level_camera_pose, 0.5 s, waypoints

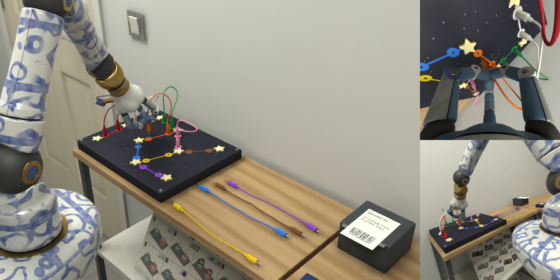R -197 698 1340, 38 85 37, 56 -53 64, 0, tips 0 -7 131, 7 4 132, -9 3 132. Base. Camera 788, -1 50 87, 100 2 0
R451674585538585537556447564000t500500500i500500500m500500500 B500500500

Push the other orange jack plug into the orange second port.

R451678585534587536558450564000t500505496i490494492m510496492
